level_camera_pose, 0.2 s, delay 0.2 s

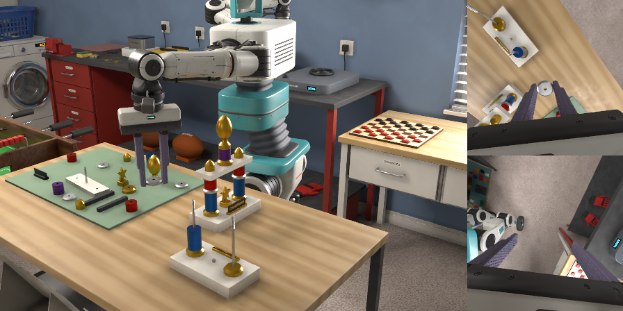R 204 413 2270, 0 100 0, 44 0 90, 128. L -187 463 1080, -1 100 1, -95 0 -30, 38. Base. Camera 1506, 0 35 94, 100 1 0
R551603818500600500544500590128 L453616520499600501405500470038 B500500500

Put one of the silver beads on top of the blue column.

L472613506500600500405500470028
